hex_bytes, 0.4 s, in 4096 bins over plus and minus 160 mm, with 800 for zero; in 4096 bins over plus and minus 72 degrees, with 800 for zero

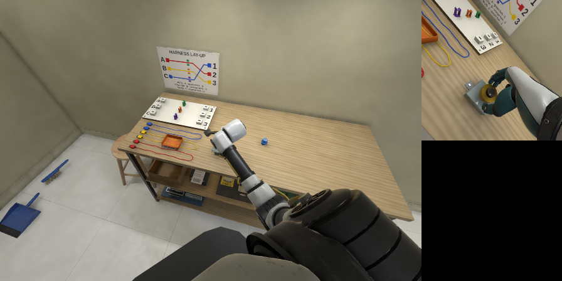R 66 644 546, -2 100 0, -6 0 100, 51, tips 15 14 125, 24 80 126, 6 79 126, -10 41 65, -22 40 59. Base. Head -31 48. Camera 714, 0 75 66, 100 0 0

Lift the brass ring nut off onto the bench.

7FC8098077F0803CFD78F80080080080080080080080080080080080080B7F380B800800800800800
